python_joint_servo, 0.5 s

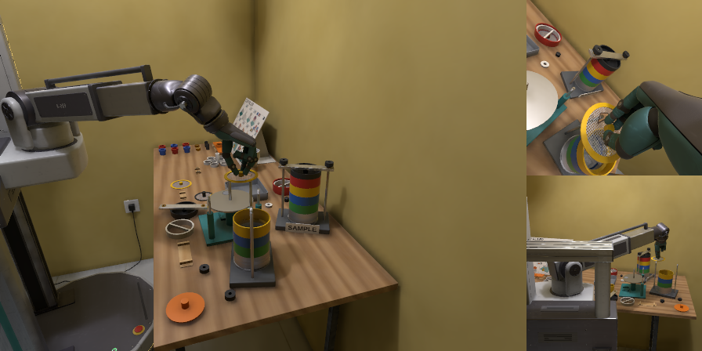R joints 55 98 162 25 -72 -55, 513 -538 1053, -4 -9 -99, 100 -8 -3, 7, tips 14 37 121, 23 58 122, 6 59 122, -8 29 69, -17 30 61. Torso joints 672. Base. Camera 204 -1240 1376, 44 80 -40, 88 -48 0
arm.servo_j([0.968, 1.704, 0.162, 0.431, -1.251, -0.960])
arm.gripper.move(0.007)
arm.move_thumb(0.014, 0.037, 0.121)
arm.move_index(0.023, 0.058, 0.122)
arm.move_middle(0.006, 0.059, 0.122)
arm.move_ring(-0.008, 0.029, 0.069)
arm.move_little(-0.017, 0.030, 0.061)
torso.move(0.672)
base.move(0.000, 0.000, 0.000)

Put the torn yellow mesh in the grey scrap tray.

arm.servo_j([0.802, 1.677, 0.110, 0.358, -1.165, -0.806])
arm.gripper.move(0.000)
arm.move_thumb(0.015, 0.042, 0.120)
arm.move_index(0.023, 0.055, 0.121)
arm.move_middle(0.006, 0.056, 0.121)
arm.move_ring(-0.008, 0.029, 0.066)
arm.move_little(-0.016, 0.031, 0.059)
